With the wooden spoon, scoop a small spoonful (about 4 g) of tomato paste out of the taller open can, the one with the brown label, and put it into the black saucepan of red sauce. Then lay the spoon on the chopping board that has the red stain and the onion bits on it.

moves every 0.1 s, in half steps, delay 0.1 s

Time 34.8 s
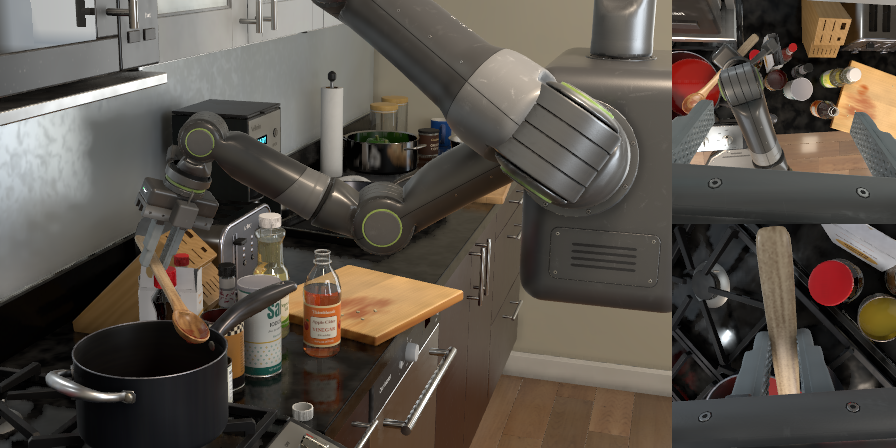C515 R429616625461592506583532546020e518595618 L463510628471592528543486589110e505507563

hold
hold
hold
hold
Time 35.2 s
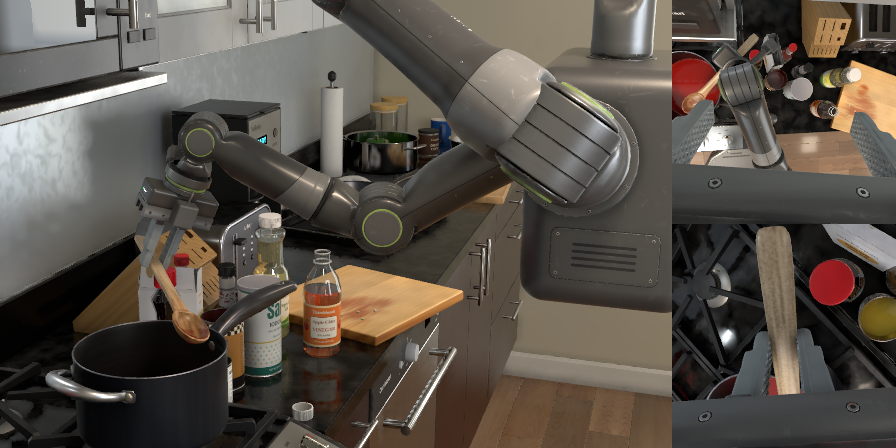C515 R429616625461592506583532546020e519595618 L463510628471592528543486589110e505507563

hold
hold
hold
hold
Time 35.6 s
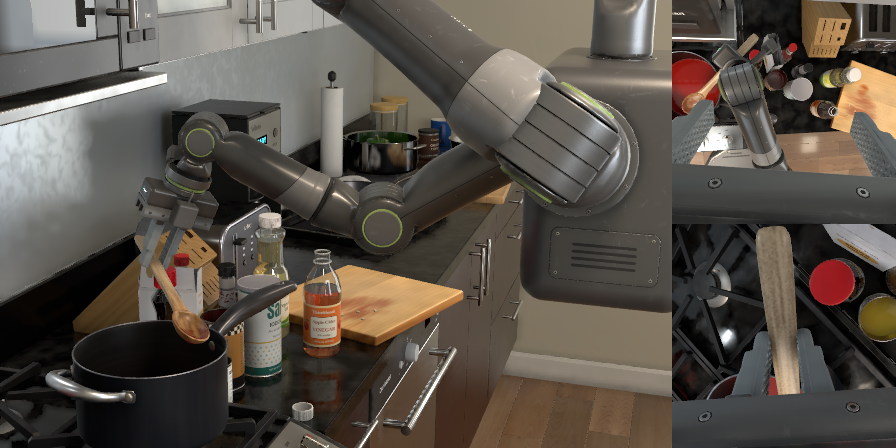C515 R429616625461592505582532546020e519595618 L463510628471592528543486589110e505507563

hold
hold
hold
hold
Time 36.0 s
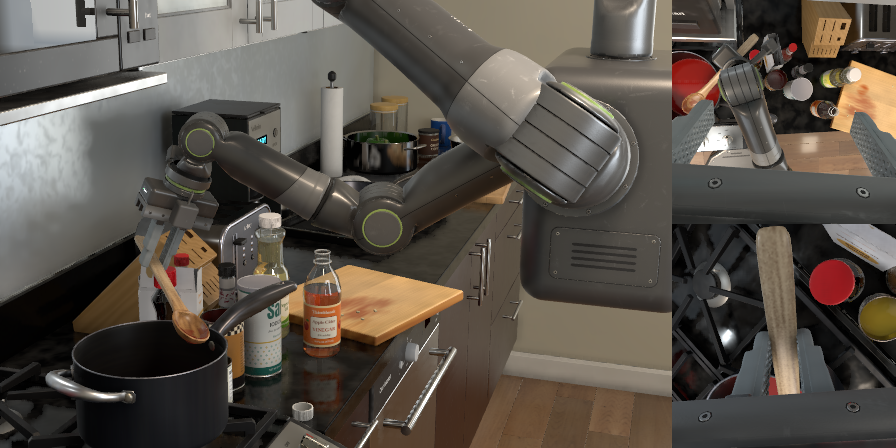C515 R429616625461592505582532546020e519595618 L463510628471592528543486589110e505507563

hold
hold
hold
hold
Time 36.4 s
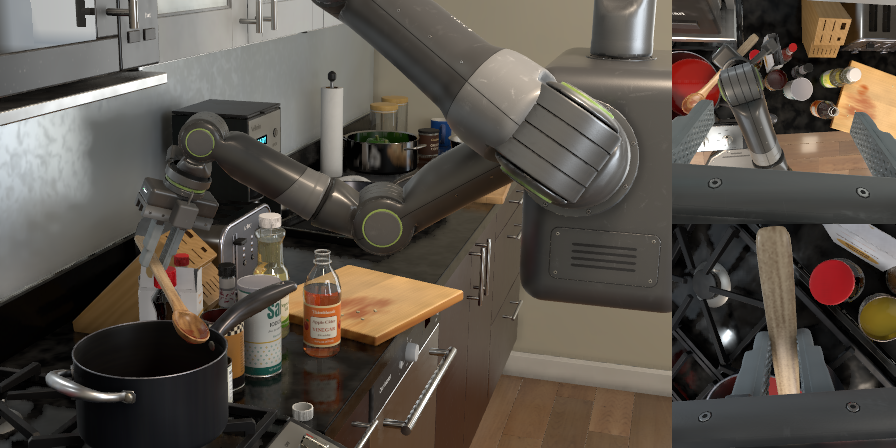C515 R429616625461592505582532546020e519595618 L463510628471592528543486589110e505507563

hold
hold
hold
hold
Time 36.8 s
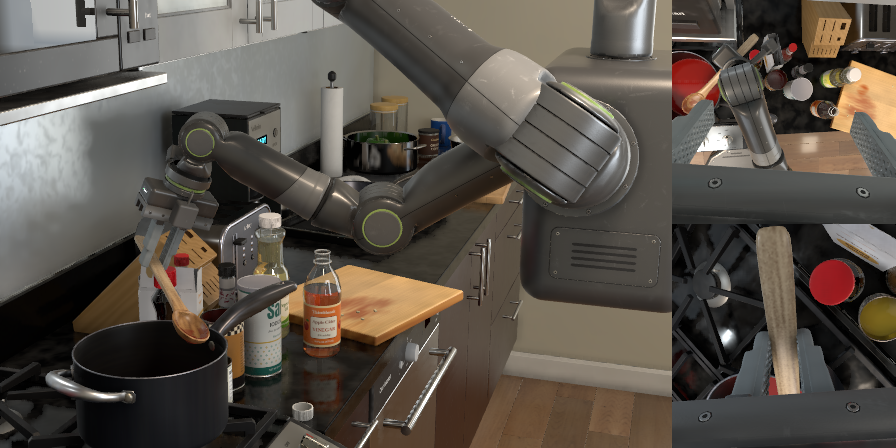C515 R429616625461592505582532546020e519595618 L463510628471592528543486589110e505507563

hold
hold
hold
hold
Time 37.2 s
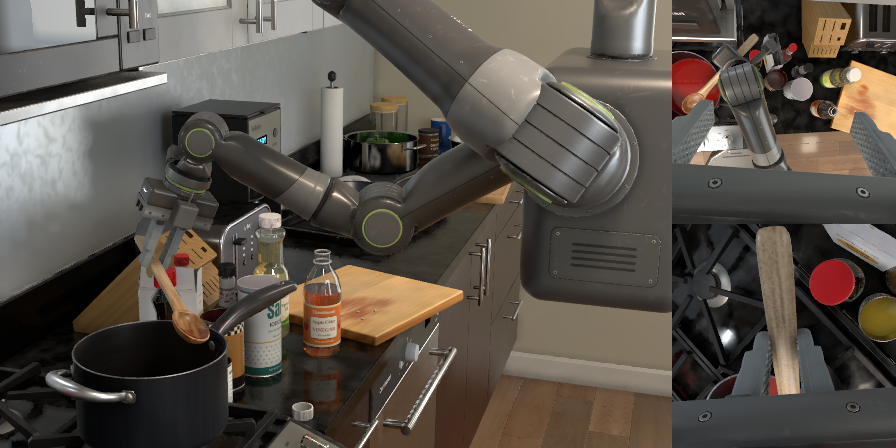C515 R429616625461592505582532546020e519595618 L463510628471592528543486589110e505507563

hold
hold
hold
hold
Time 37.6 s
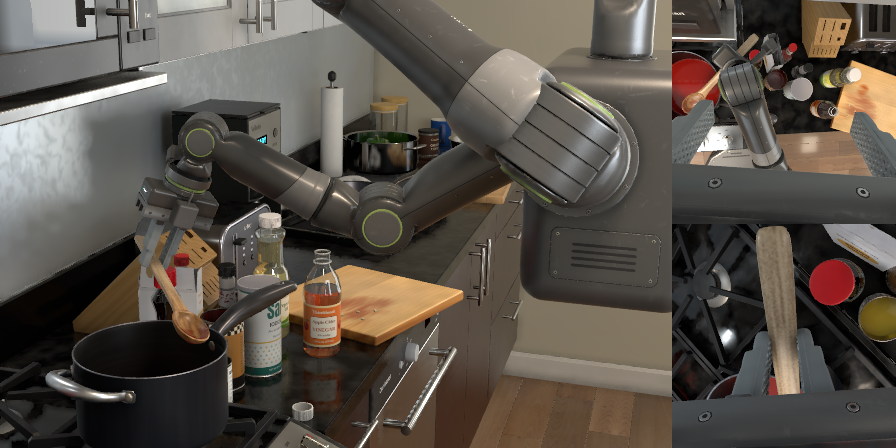C515 R429616625461592505582532546020e519595618 L463510628471592528543486589110e505507563

hold
hold
hold
hold
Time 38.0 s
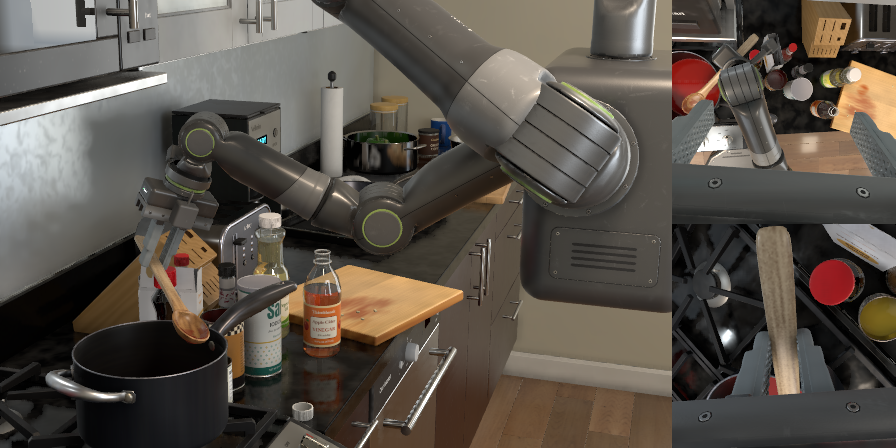C515 R429616625461592505582532546020e519595618 L463510628471592528543486589110e505507563

hold
hold
hold
hold
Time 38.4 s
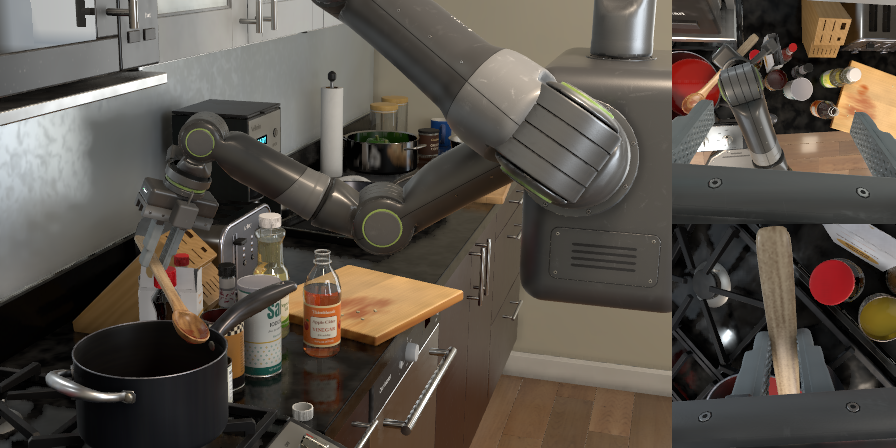C515 R429616625461592505582532546020e519595618 L463510628471592528543486589110e505507563

hold
hold
R505484526498510500500
R509472557494520499500
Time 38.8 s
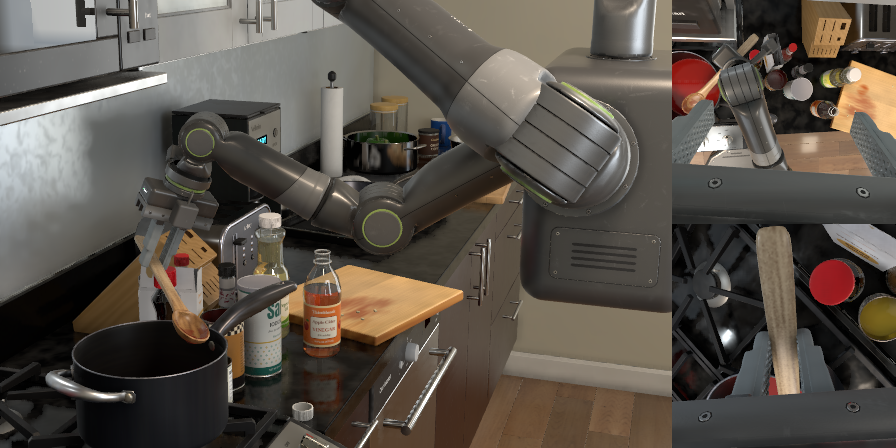C515 R429616625461592505582532546020e519595618 L463510628471592528543486589110e505507563

R518474580493528493500
R527482591494532485500
R530482587496532482500
R535482576498532480500
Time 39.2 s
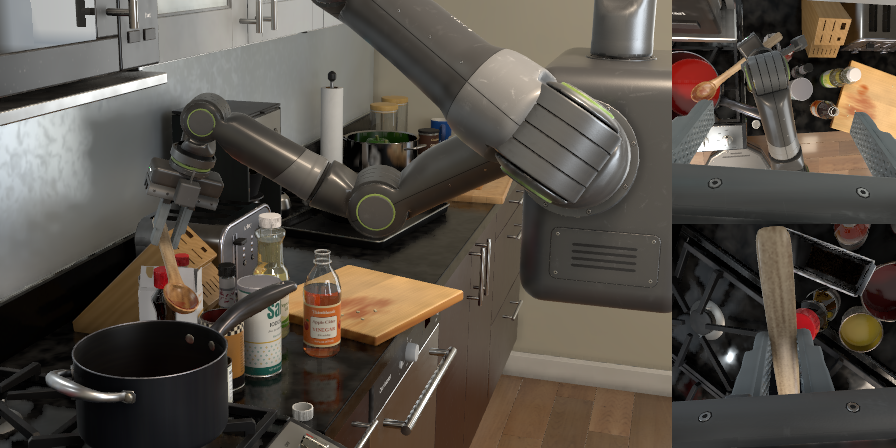C515 R432612641468594508592529527020e517590629 L463510628471592528543486589110e505507563

R541486574496532482500
R544488579492532485500
R547498587491528491500
R545504593490524497500
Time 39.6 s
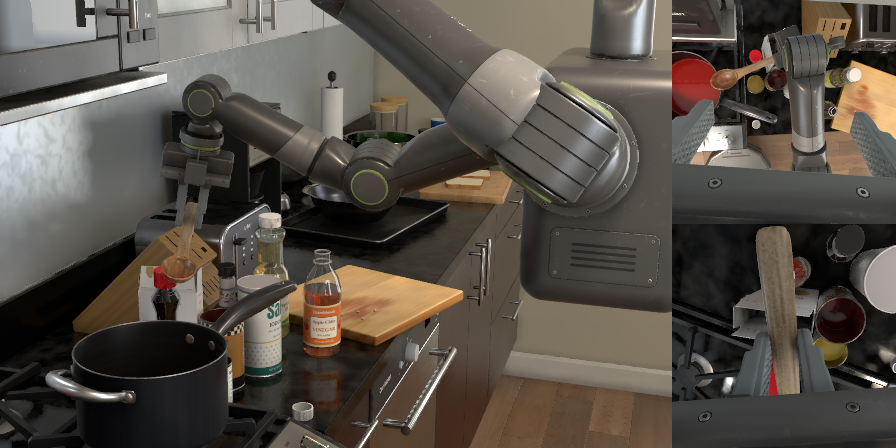C515 R440609660484598510599516503020e517582640 L463510628471592528543486589110e505508563

R547504595490522503500
R549494593491518505500
R555490588491516505500
R560486584492514503500
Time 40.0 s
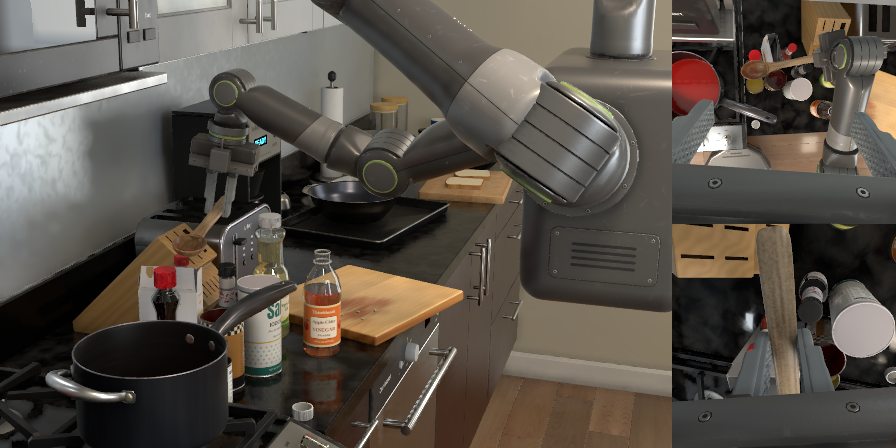C515 R450610682484599505597516485020e525581655 L463510629471592528543486589110e505507563

R568490579492512501500
R573494574492510499500
R581502571492508497500
R584504567492508497500
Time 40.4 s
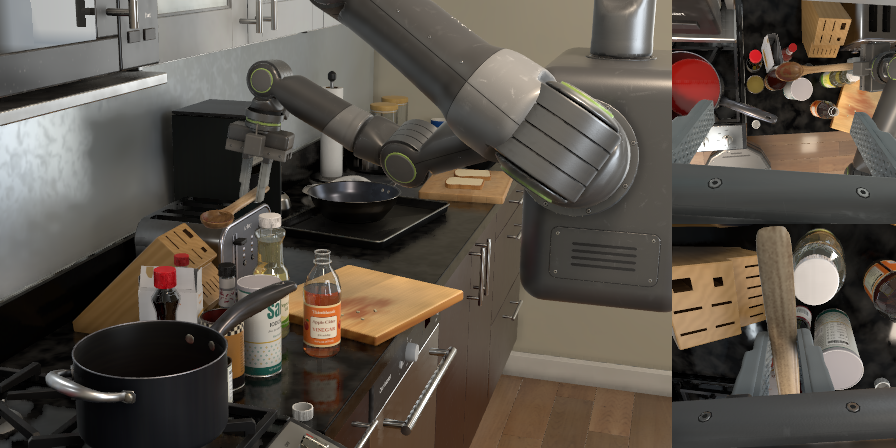C515 R465608700484599500595516474020e536580669 L463510628471592528542486589110e505508563

R588510562491510495500
R591514558493512493500
R591520556495514491500
R591524556497516488500
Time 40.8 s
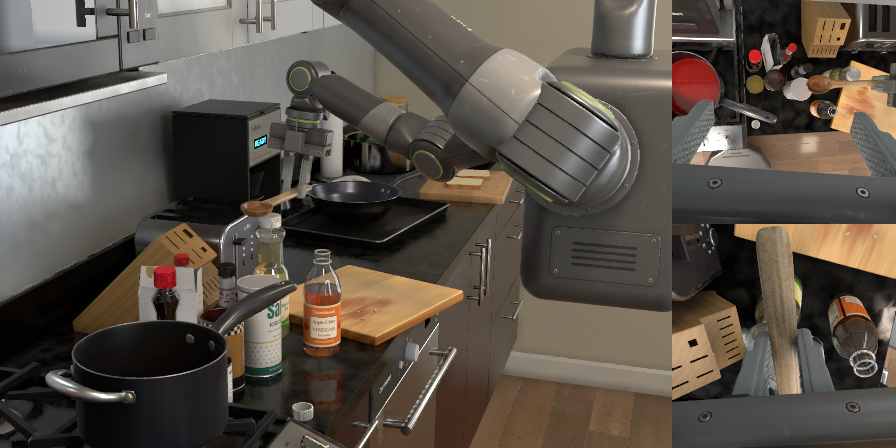C515 R486612717488599495593509465020e553581681 L463510628471592528543486589110e505508563

R591528554499518488500
R591532552499522488500
R590536550501524488500
R590540548503526488500
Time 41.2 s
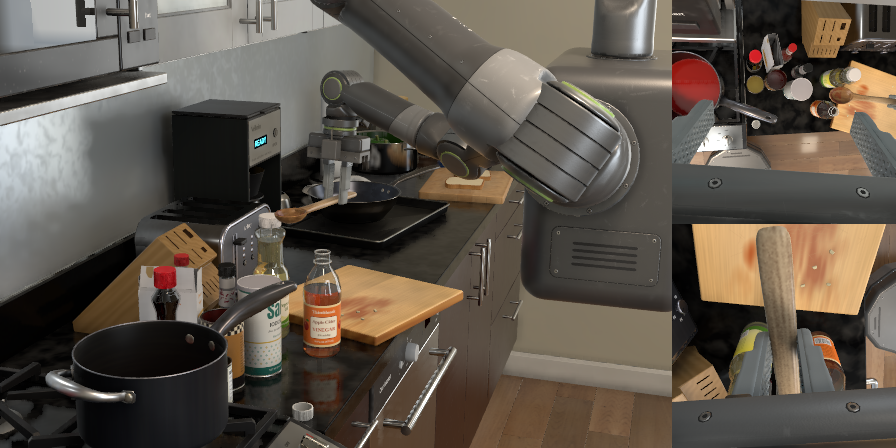C515 R504618729495600494588501453020e561581686 L463510628471592528543486589110e504508563

R590544546505528489500
R588550542505530489500
R581560539507532491500
R570568534509532493500
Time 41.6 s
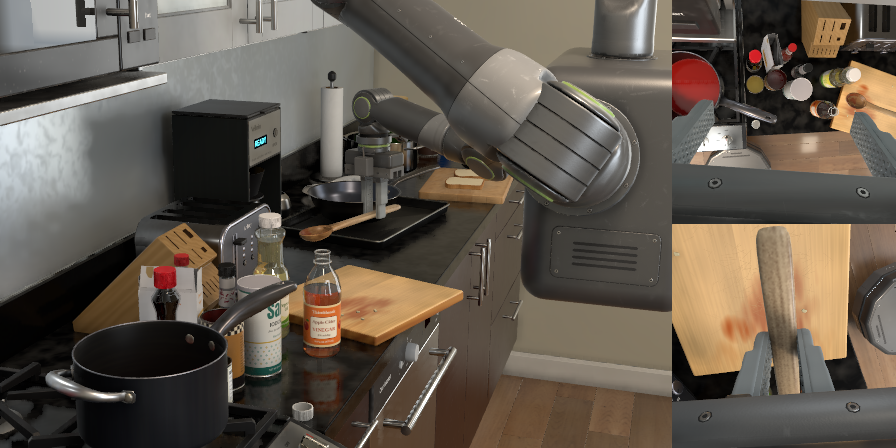C515 R525631741504600497574495433020e575584689 L463510628471592528543486589110e504508563

R557574523510534497500
R544578513508536501500
R531574504503536508500
R520568496499534512500
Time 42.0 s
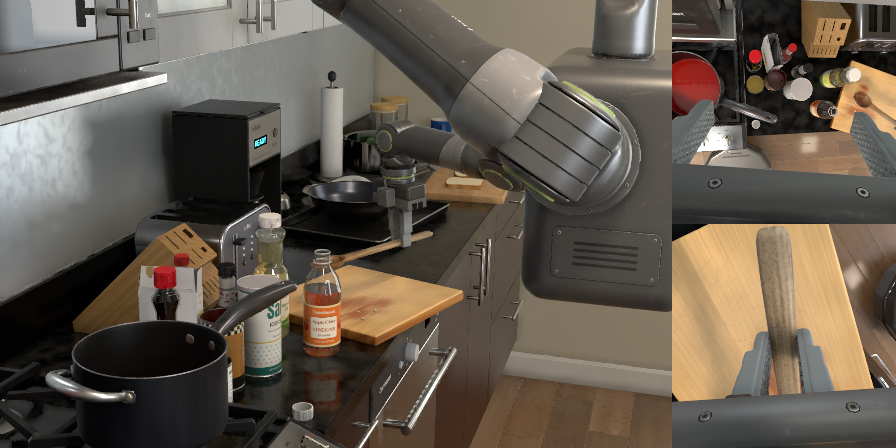C515 R536646747506600501556498417020e579588688 L463510628471592528543486589110e504508563

R517568492499528510500
R515568490497520508500
R507560491499510506500
R503548494
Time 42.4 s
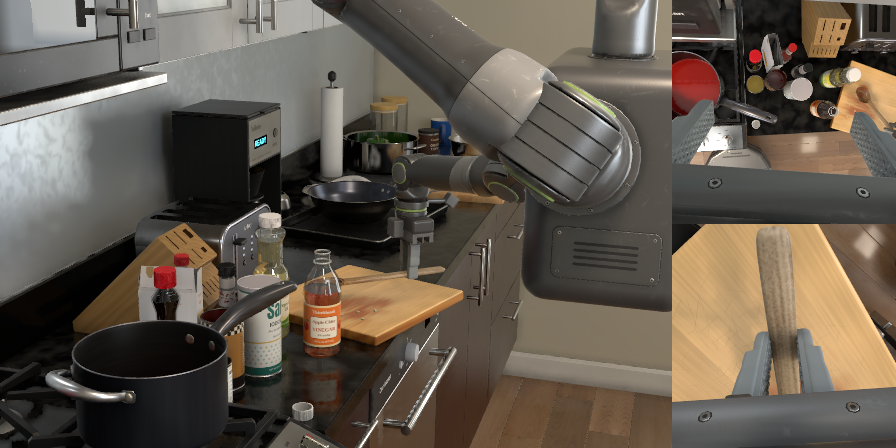C515 R540663747498600499536499407020e579592686 L463510628471592528543486589110e504508563

R501532492
R501516492
hold
hold
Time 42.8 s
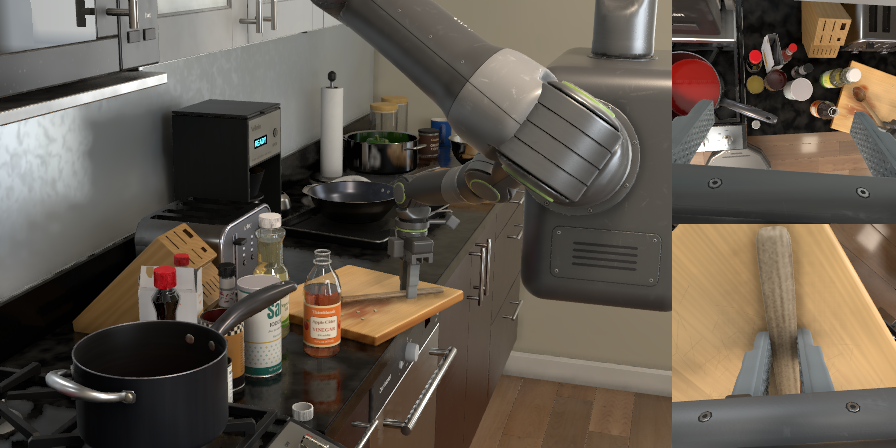C515 R539671747497600499535500406020e572591684 L463510628471592528542486589110e504508563

hold
hold
hold
R505498491500500500500
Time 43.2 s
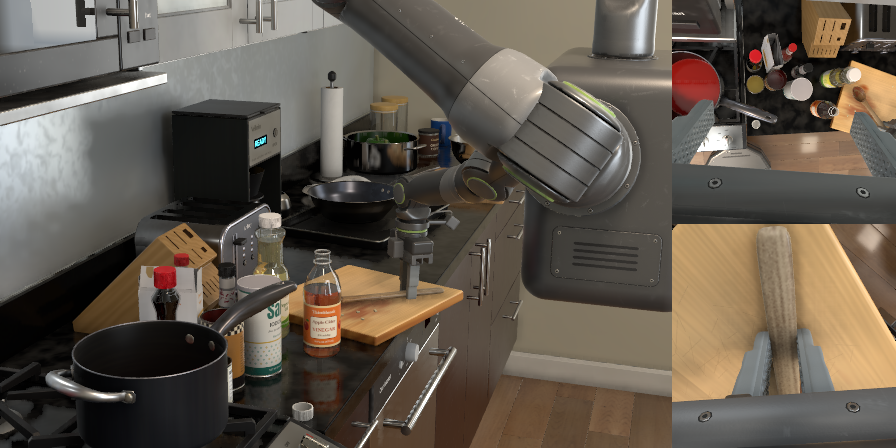C515 R539671747497600499535500407020e571591684 L463510628471592528542486589110e505508563

hold
hold
hold
hold
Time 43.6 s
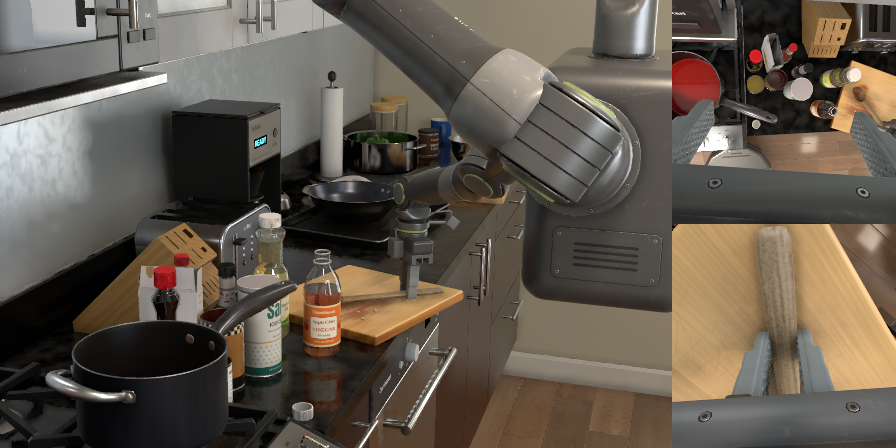C515 R539671747497600499535500407020e569589685 L463510628471592528542486589110e505508563

R503496492
hold
hold
hold
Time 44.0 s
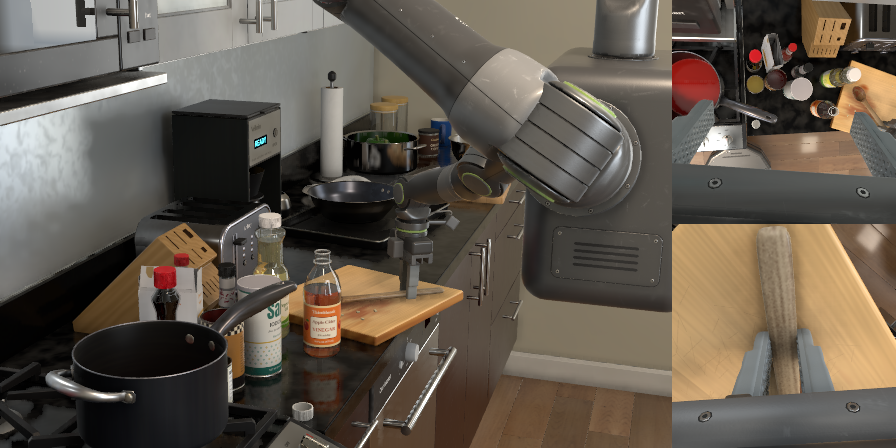C515 R539671747497600499536500407020e569589685 L463510628471592528543486589110e505508563

R505496491500500500514
hold
hold
hold
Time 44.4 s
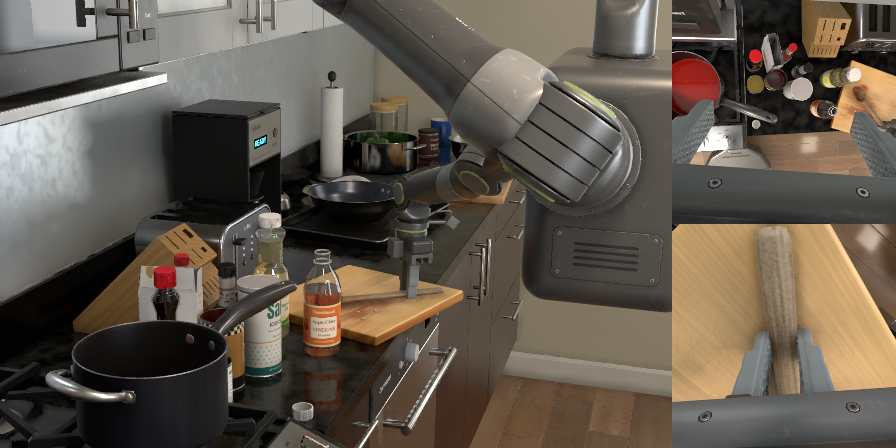C515 R539671747497600499536500407025e568588685 L463510628471592528543486589110e505508563

hold
hold
R505488491500500500507
R505466491
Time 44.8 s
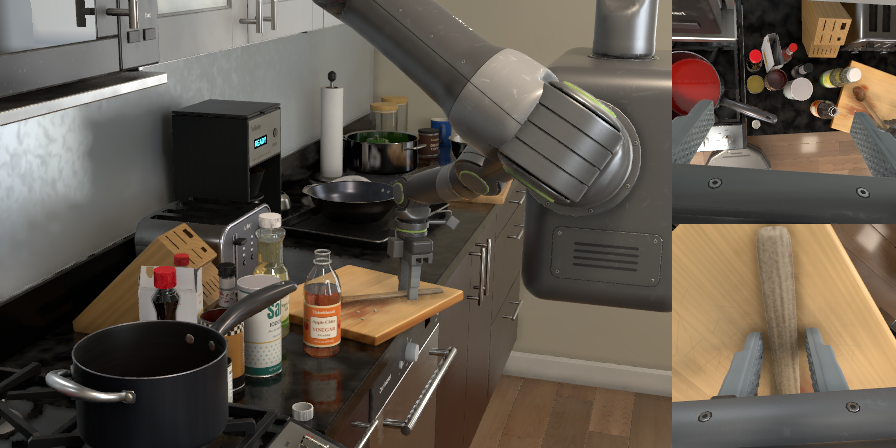C515 R539671747497600499536500407040e569589685 L463510628471592528542486589110e505508563

R509444487500500502510
R512430478
R513422472
R512414468
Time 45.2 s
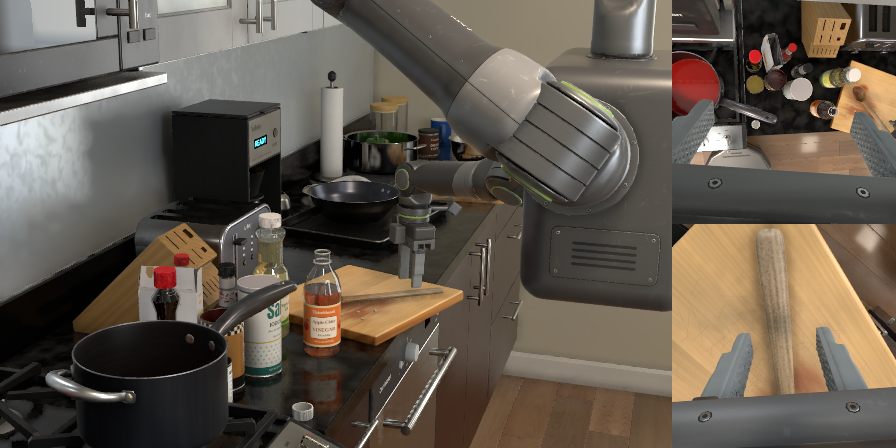C515 R540662745497600499536500407050e584593686 L463510629471592528543486589110e505508563

R513420470
R509440477
R506462485
R503482494
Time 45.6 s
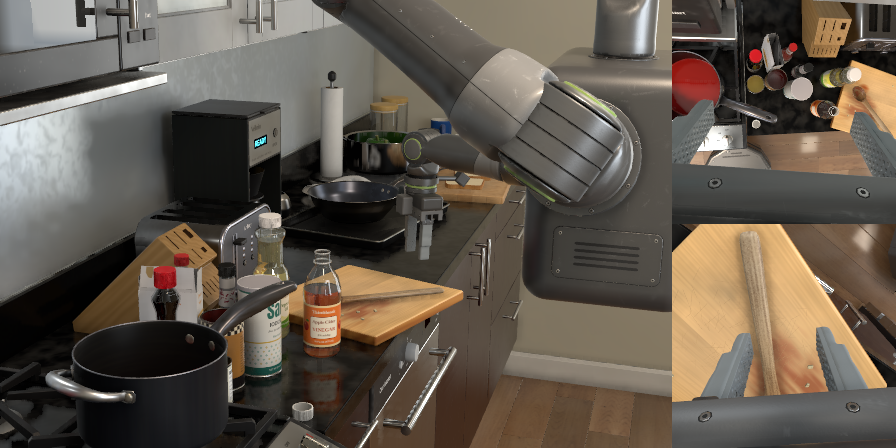C515 R542646740497600499536500407050e597590688 L463510628471592528542486589110e504508563

hold
R502496496
hold
hold
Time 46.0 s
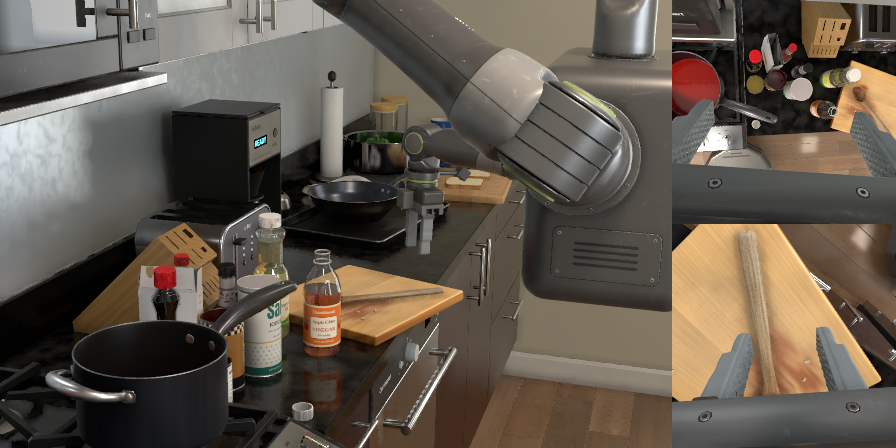C515 R543644739496600499536500407050e598589689 L463510628471592528543486589110e504508563

hold
hold
hold
hold
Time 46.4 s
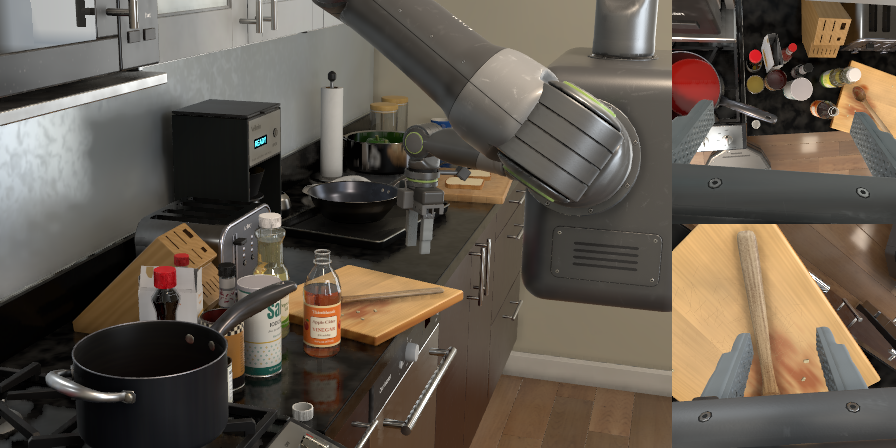C515 R543644739496600499536500407050e599589689 L463510628471592528543486589110e504508563

hold
hold
hold
hold
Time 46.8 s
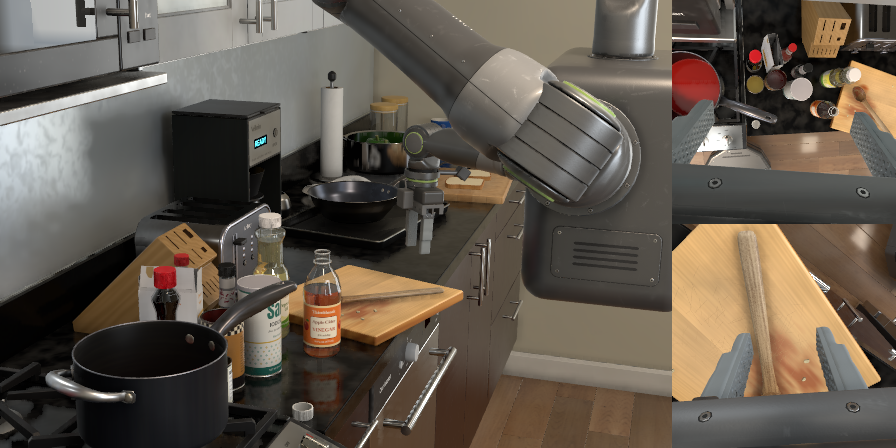C515 R543644739496600499536500407050e599589689 L463510628471592528543486589110e504508563

hold
hold
hold
hold
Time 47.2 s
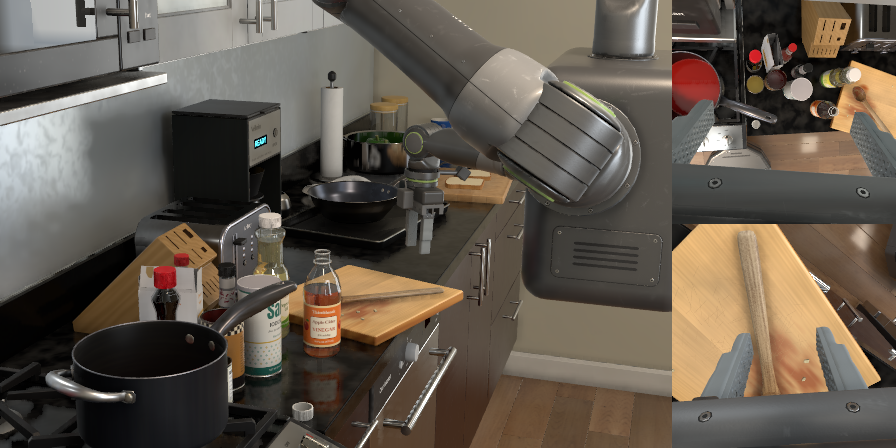C515 R543644739496600499536500407050e599589689 L463510628471592528543486589110e504508563

hold
hold
hold
hold
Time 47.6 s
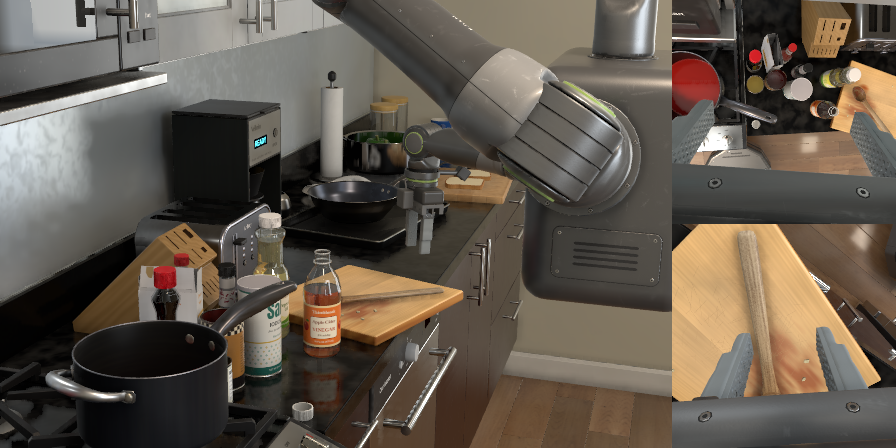C515 R543644739496600499536500407050e599589689 L463510628471592528543486589110e504508563

hold
hold
hold
hold
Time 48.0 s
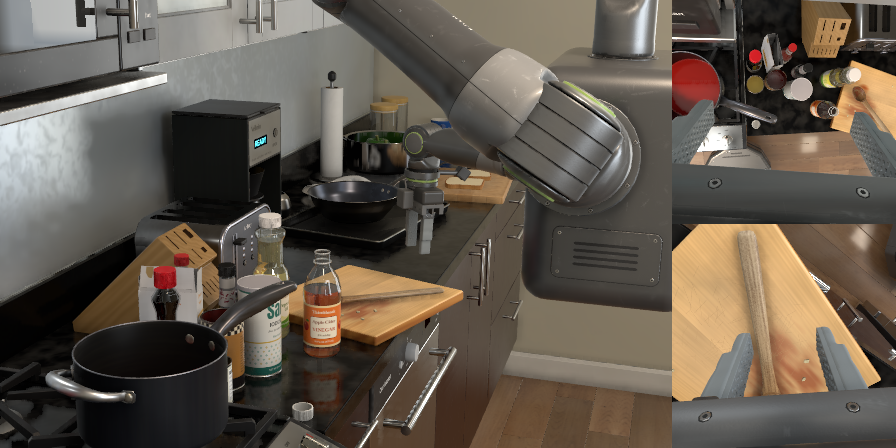C515 R543644739496600499536500407050e599589689 L463510628471592528543486589110e504508563

hold
hold
hold
hold
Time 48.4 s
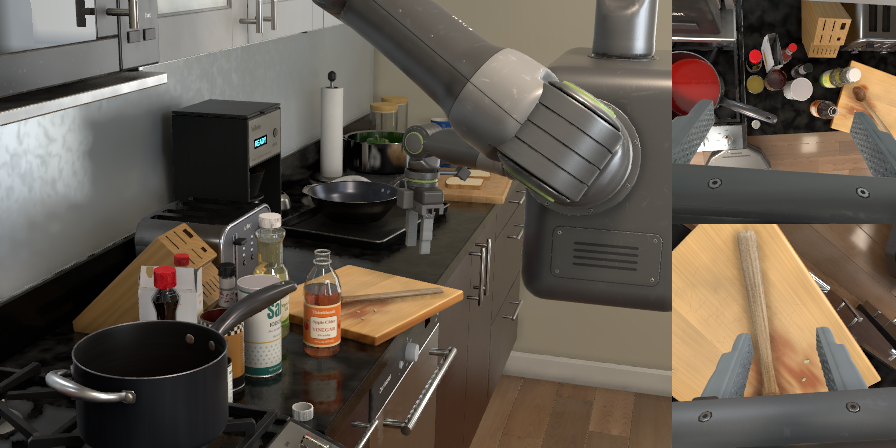C515 R543644739496600499536500407050e599589689 L463510628471592528543486589110e504508563

hold
hold
hold
hold
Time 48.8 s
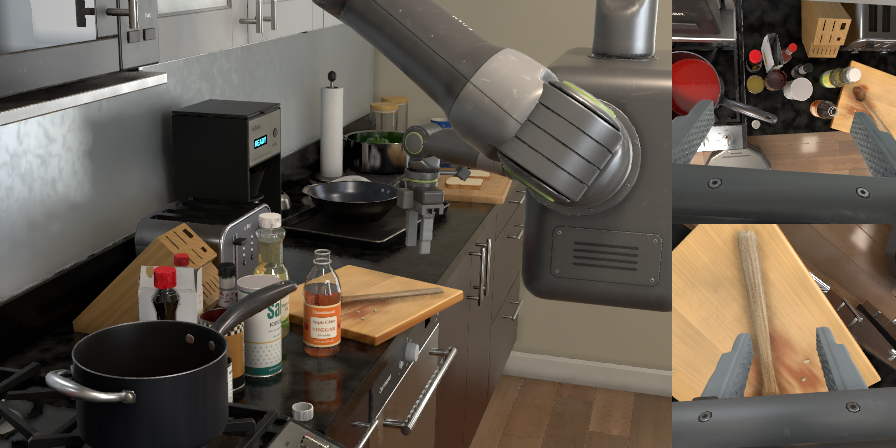C515 R543644739496600499536500407050e599589689 L463510628471592528543486589110e504508563

hold
hold
hold
hold
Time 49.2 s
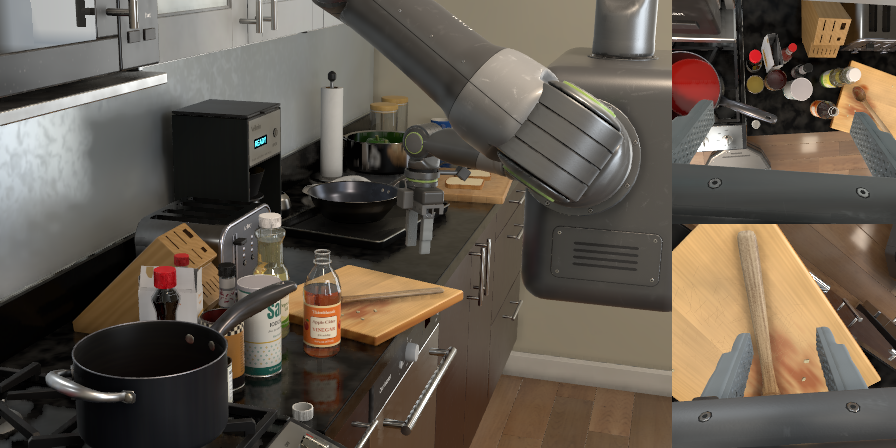C515 R543644739496600499536500407050e599589689 L463510628471592528543486589110e504508563

hold
hold
hold
hold
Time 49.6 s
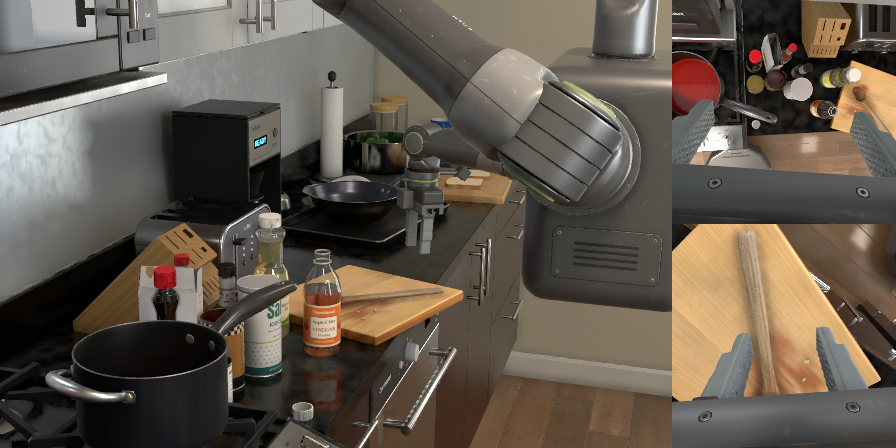C515 R543644739496600499536500407050e599589689 L463510628471592528543486589110e504508563

done
